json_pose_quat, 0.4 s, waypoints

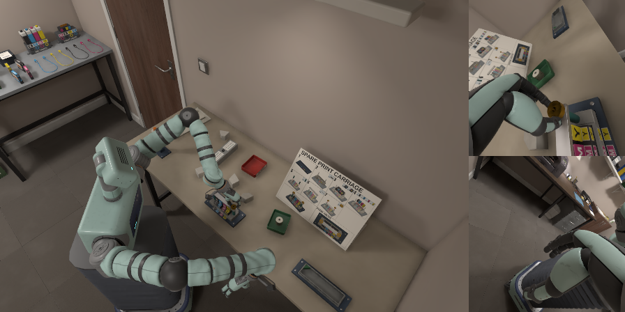R 522 -309 180, 0 1 -100, -96 -30 0, 63, tips 13 2 105, 18 77 106, 3 77 105. L 516 106 103, 1 0 -100, -96 30 0, 10, tips 12 -24 104, 13 -55 105, 5 -38 53. Base. Camera 520 -668 1314, 0 67 -74, 100 -2 -1
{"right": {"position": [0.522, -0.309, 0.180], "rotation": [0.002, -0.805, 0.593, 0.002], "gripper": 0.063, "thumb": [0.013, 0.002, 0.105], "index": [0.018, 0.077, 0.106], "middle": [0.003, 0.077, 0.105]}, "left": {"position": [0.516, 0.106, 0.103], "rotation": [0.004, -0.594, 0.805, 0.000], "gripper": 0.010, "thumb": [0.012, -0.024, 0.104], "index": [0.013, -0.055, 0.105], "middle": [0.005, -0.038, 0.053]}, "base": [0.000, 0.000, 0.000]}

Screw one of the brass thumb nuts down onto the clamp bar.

{"right": {"thumb": [0.013, 0.001, 0.105], "index": [0.018, 0.077, 0.105]}, "left": {"position": [0.515, 0.102, 0.104], "rotation": [0.003, -0.688, 0.726, 0.001], "gripper": 0.013, "thumb": [0.012, -0.021, 0.104], "index": [0.013, -0.057, 0.105], "middle": [0.005, -0.037, 0.054]}}
